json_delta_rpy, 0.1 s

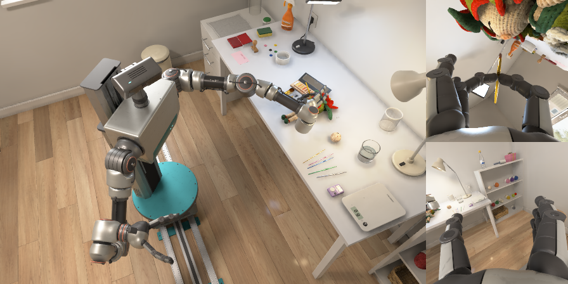R 423 -493 274, 96 26 -7, 25 -96 -13, 126, tips 0 -75 145, 23 74 147, 0 74 147, -23 74 147. L 737 494 128, -5 100 -7, -89 -8 -44, 0, tips 0 12 129, 23 -77 145, 0 -6 131, -23 -79 145. Base. Camera 746 -779 1308, -26 55 -80, 93 35 -6

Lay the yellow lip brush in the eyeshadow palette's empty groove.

{"left": {"position": {"x": -1.7, "y": 7.3, "z": 3.3}, "rotation": {"roll": -5.5, "pitch": -2.6, "yaw": 1.2}}}
